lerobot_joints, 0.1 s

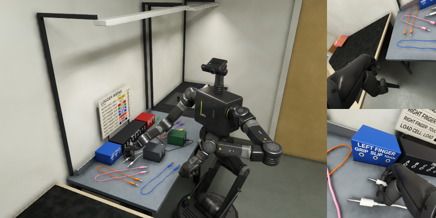R joints 27 25 -31 86 -5 -89 106, 534 -317 816, 30 7 -95, 23 -97 0, 1, tips 18 34 106, 20 57 108, 6 45 63, -10 43 56, -22 42 51. L joints 69 68 -74 122 60 -60 38, 439 244 999, 0 0 -100, -94 34 0, 17, tips 17 -25 106, 17 -69 108, 6 -44 74, -10 -40 66, -22 -39 59. Torso joints 357. Base. Camera 1199 1087 1947, -52 -74 -43, -82 58 -1
{"right_j1.pos": 26.6, "right_j2.pos": 25.4, "right_j3.pos": -30.7, "right_j4.pos": 86.0, "right_j5.pos": -5.4, "right_j6.pos": -89.2, "right_j7.pos": 105.9, "right_grip.pos": 2, "right_thumb_x.pos": 18.1, "right_thumb_y.pos": 34.5, "right_thumb_z.pos": 105.7, "right_index_x.pos": 20.0, "right_index_y.pos": 57.1, "right_index_z.pos": 107.7, "right_middle_x.pos": 6.5, "right_middle_y.pos": 44.8, "right_middle_z.pos": 63.0, "right_ring_x.pos": -10.1, "right_ring_y.pos": 43.3, "right_ring_z.pos": 55.5, "right_little_x.pos": -21.9, "right_little_y.pos": 41.6, "right_little_z.pos": 51.0, "left_j1.pos": 68.9, "left_j2.pos": 68.2, "left_j3.pos": -73.6, "left_j4.pos": 121.6, "left_j5.pos": 59.6, "left_j6.pos": -60.2, "left_j7.pos": 37.7, "left_grip.pos": 17, "left_thumb_x.pos": 17.0, "left_thumb_y.pos": -24.9, "left_thumb_z.pos": 106.1, "left_index_x.pos": 16.9, "left_index_y.pos": -69.4, "left_index_z.pos": 107.7, "left_middle_x.pos": 6.3, "left_middle_y.pos": -43.6, "left_middle_z.pos": 73.9, "left_ring_x.pos": -10.1, "left_ring_y.pos": -39.9, "left_ring_z.pos": 65.8, "left_little_x.pos": -21.7, "left_little_y.pos": -39.1, "left_little_z.pos": 59.5, "t1.pos": 356.6, "forward.pos": 0.0, "left.pos": 0.0, "turn_left.pos": 0.0}

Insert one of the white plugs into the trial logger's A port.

{"right_j1.pos": 25.3, "right_j2.pos": 23.2, "right_j3.pos": -27.1, "right_j4.pos": 86.4, "right_j5.pos": -8.4, "right_j6.pos": -89.2, "right_j7.pos": 103.2, "right_grip.pos": 0, "right_thumb_x.pos": 19.9, "right_thumb_y.pos": 44.6, "right_thumb_z.pos": 100.7, "right_index_x.pos": 20.9, "right_index_y.pos": 45.2, "right_index_z.pos": 100.7, "right_middle_x.pos": 6.5, "right_middle_y.pos": 44.6, "right_middle_z.pos": 63.1, "right_ring_x.pos": -10.3, "right_ring_y.pos": 43.6, "right_ring_z.pos": 55.3, "right_little_x.pos": -21.5, "right_little_y.pos": 41.5, "right_little_z.pos": 51.1, "left_j1.pos": 69.0, "left_j2.pos": 68.2, "left_j3.pos": -73.6, "left_j4.pos": 121.6, "left_j5.pos": 59.6, "left_j6.pos": -60.2, "left_j7.pos": 37.7, "left_grip.pos": 17, "left_thumb_x.pos": 16.8, "left_thumb_y.pos": -25.0, "left_thumb_z.pos": 105.8, "left_index_x.pos": 16.6, "left_index_y.pos": -69.4, "left_index_z.pos": 107.6, "left_middle_x.pos": 6.3, "left_middle_y.pos": -43.9, "left_middle_z.pos": 74.6, "left_ring_x.pos": -10.2, "left_ring_y.pos": -40.1, "left_ring_z.pos": 65.6, "left_little_x.pos": -21.4, "left_little_y.pos": -38.7, "left_little_z.pos": 59.3, "t1.pos": 356.4, "forward.pos": 0.1, "left.pos": -0.2, "turn_left.pos": 0.0}
